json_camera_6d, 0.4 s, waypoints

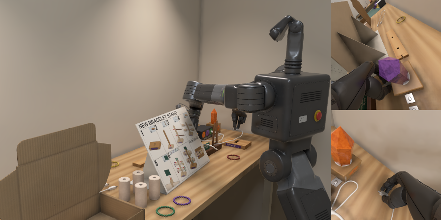R 430 108 2035, -10 99 10, 57 -3 82, 7, tips 11 37 124, 24 58 127, 6 59 127, -10 43 56, -22 42 51. L 116 178 1777, 2 95 30, 42 -28 86, 9, tips 15 -35 124, 24 -58 125, 6 -59 124, -10 -42 59, -21 -41 53. Base. Camera 604, 1 -98 -22
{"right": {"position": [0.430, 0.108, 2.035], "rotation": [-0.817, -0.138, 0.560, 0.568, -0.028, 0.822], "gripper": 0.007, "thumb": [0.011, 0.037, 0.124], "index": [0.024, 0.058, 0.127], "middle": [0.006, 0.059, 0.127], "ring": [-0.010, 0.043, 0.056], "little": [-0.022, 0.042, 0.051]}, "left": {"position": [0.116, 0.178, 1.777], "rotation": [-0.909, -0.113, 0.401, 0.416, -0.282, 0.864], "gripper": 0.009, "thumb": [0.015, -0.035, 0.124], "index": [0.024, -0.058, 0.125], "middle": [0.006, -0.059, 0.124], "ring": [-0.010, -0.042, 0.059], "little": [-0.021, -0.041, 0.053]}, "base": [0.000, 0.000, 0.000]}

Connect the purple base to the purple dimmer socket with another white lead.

{"right": {"position": [0.428, 0.110, 2.038], "rotation": [-0.796, -0.149, 0.587, 0.598, -0.041, 0.801], "gripper": 0.000, "thumb": [0.014, 0.054, 0.118], "index": [0.023, 0.052, 0.124], "middle": [0.006, 0.050, 0.123], "ring": [-0.010, 0.043, 0.056], "little": [-0.021, 0.041, 0.052]}, "left": {"position": [0.124, 0.147, 1.763], "rotation": [-0.913, -0.111, 0.393, 0.408, -0.282, 0.868], "gripper": 0.033, "thumb": [0.015, -0.023, 0.125], "index": [0.024, -0.070, 0.125], "middle": [0.006, -0.070, 0.125], "ring": [-0.010, -0.041, 0.063], "little": [-0.021, -0.040, 0.059]}, "base": [0.000, 0.000, 0.000]}
